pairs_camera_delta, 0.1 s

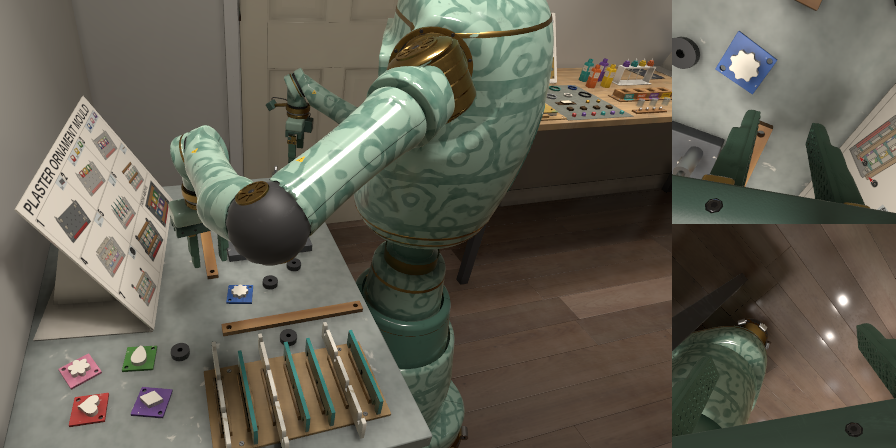R -120 -214 1479, -8 81 57, 14 -56 82, 110. L -230 59 897, -8 81 58, -88 22 -43, 38. Base. Camera 679, 8 -81 -58

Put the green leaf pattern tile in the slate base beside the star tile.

R: position x=+0 y=+0 z=+0 | L: position x=-9 y=+35 z=-49 rotation rx=-0.9 ry=+5.3 rz=+3.6 | base forward=+0 left=+0 turn_left=+0.0
